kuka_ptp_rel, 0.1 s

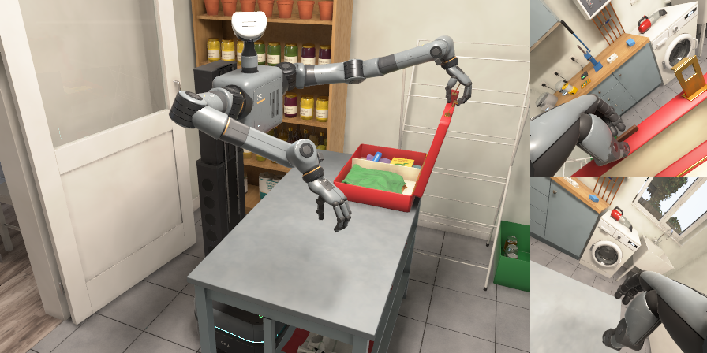R joints 74 101 -95 122 53 -42 69, 563 -384 1036, 0 0 -100, 98 -19 0, 57, tips 17 10 124, 27 83 125, 6 83 125, -16 83 121. L joints 79 49 -37 43 60 -83 8, 750 409 1214, -13 -1 -99, -99 -7 13, 19, tips 16 -28 124, 25 -63 125, 6 -64 124, -14 -63 121. Torso joints 724. Base. Camera 974 -1479 1748, -45 78 -44, 87 50 -2

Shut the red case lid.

L: PTP_REL {A1 -1.63, A2 1.33, A3 0.90, A4 3.41, A5 0.10, A6 -0.92, A7 1.25}
L: GRIP(0.0)
L: SET_thumb({thumb_x 1.1, thumb_y -8.1, thumb_z -3.1})
L: SET_index({index_x -0.6, index_y 5.0, index_z -1.3})
L: SET_middle({middle_x 0.0, middle_y 2.9, middle_z -0.6})
